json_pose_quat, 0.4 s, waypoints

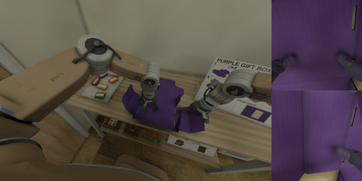R 460 -176 24, 5 17 -98, -2 99 17, 61, tips 0 -40 138, 0 38 138. L 461 64 15, 17 -2 -98, 11 99 0, 66, tips 0 41 142, 0 -41 143. Base. Head 19 45. Camera 102 26 519, 67 23 -71, 33 -94 0
{"right": {"position": [0.460, -0.176, 0.024], "rotation": [0.023, -0.007, 0.996, 0.084], "gripper": 0.061, "thumb": [0.000, -0.040, 0.138], "index": [0.000, 0.038, 0.138]}, "left": {"position": [0.461, 0.064, 0.015], "rotation": [0.087, 0.053, 0.995, -0.006], "gripper": 0.066, "thumb": [0.000, 0.041, 0.142], "index": [0.000, -0.041, 0.143]}, "base": [0.000, 0.000, 0.000], "head": [0.338, 0.786]}

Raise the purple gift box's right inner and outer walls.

{"right": {"position": [0.459, -0.133, 0.074], "rotation": [0.023, -0.008, 0.996, 0.086], "gripper": 0.049, "thumb": [0.000, -0.037, 0.138], "index": [0.000, 0.038, 0.139]}, "left": {"position": [0.461, 0.063, 0.004], "rotation": [0.086, 0.054, 0.995, -0.004], "gripper": 0.085, "thumb": [0.000, 0.045, 0.143], "index": [0.000, -0.057, 0.144]}, "head": [0.336, 0.786]}
